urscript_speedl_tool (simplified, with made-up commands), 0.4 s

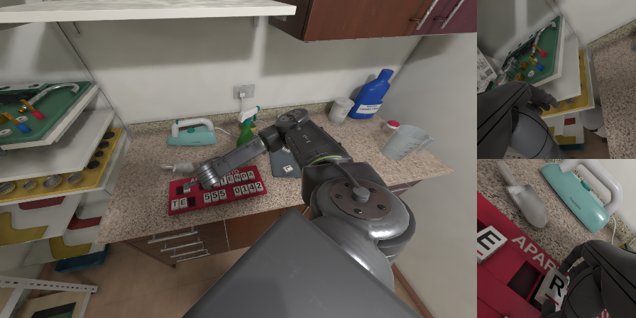R -128 580 385, 0 100 0, -25 0 97, 22, tips 14 15 91, 14 63 92, 5 37 53, -9 36 47, -18 35 43. L -449 229 183, 0 100 0, 66 0 -75, 81, tips 13 10 103, 18 -89 104, 3 -90 105, -11 -90 102, -24 -88 86. Base. Head -41 48. Camera 1524, 0 75 67, 100 0 0

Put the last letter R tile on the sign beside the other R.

right: speedl(in_tool([-0.001, -0.003, 0.019, 0.00, 0.00, 0.00]), a=5)
right: rq_move(233)
right: set_thumb([0.000, 0.000, 0.000])
right: set_index([0.000, 0.000, 0.000])
right: set_middle([0.000, 0.000, 0.000])
right: set_ring([0.000, 0.000, 0.000])
right: set_little([0.000, 0.000, 0.000])
left: speedl(in_tool([0.000, 0.000, 0.000, 0.00, 0.00, 0.00]), a=5)
left: rq_move(0)
left: set_thumb([0.000, 0.000, 0.000])
left: set_index([0.000, 0.000, 0.000])
left: set_middle([0.000, 0.000, 0.000])
left: set_ring([0.000, 0.000, 0.000])
left: set_little([0.000, 0.000, 0.000])
set_base([0.000, 0.000, 0.000])
set_head([0.00, 0.00])
